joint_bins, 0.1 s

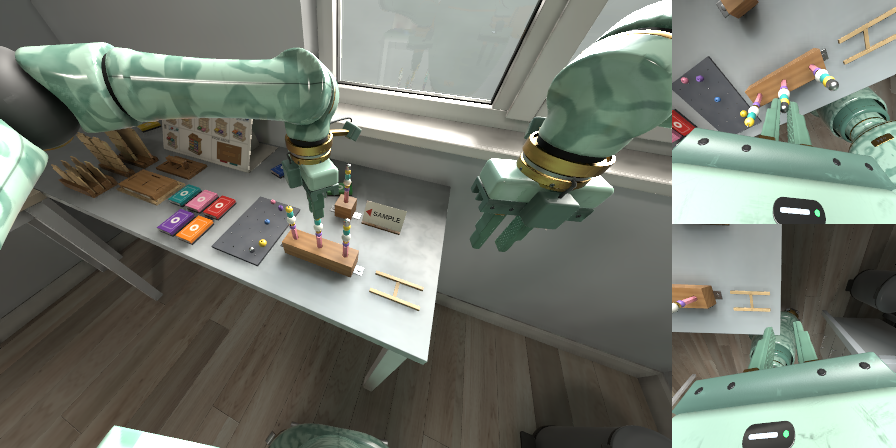R joints 136 47 -108 121 -100 101 -142, 440 -188 212, 0 1 -100, 0 -100 -1, 26. L joints 120 27 -100 100 134 -102 46, 513 94 167, 0 -1 -100, -84 -55 0, 11. Torso joints 205. Base. Camera 205 11 476, 66 9 -74, 14 -99 0

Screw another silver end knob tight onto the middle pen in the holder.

128 128 128 128 128 128 128 61 122 129 136 129 127 120 94 17 128 128 128 128
